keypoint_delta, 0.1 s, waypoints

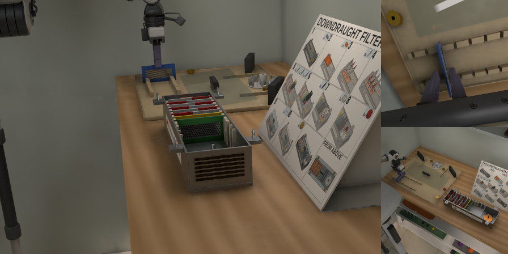R -129 366 1851, 0 100 1, 14 1 -99, 20. Base. Camera 1232, -2 30 95, 100 6 0

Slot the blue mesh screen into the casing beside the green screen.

R500513500501500499500500499 B500500500
